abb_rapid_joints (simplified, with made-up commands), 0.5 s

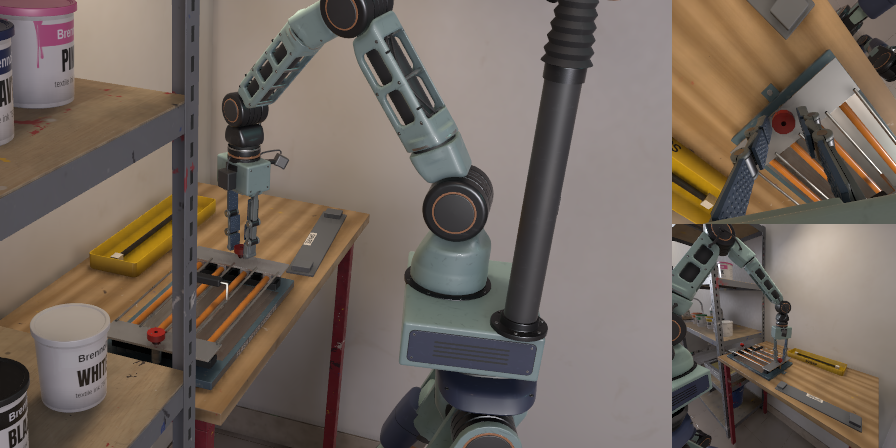R joints 9 29 -22 111 15 43 89, 433 -204 67, -1 0 -100, -78 62 1, 38. Torso joints 387. Base. Camera 124 1335 795, 7 -92 -39, -99 -11 7
MoveAbsJ [9.1,29.2,-21.8,111.1,15.3,42.9,88.9], v10, fine, tool0;
g_MoveTo 37.8;
Set_torso [386.8];
Set_base [0.0,0.0,0.0];

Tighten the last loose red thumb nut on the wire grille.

MoveAbsJ [21.2,27.6,-6.9,111.3,4.9,41.7,33.7], v150, fine, tool0;
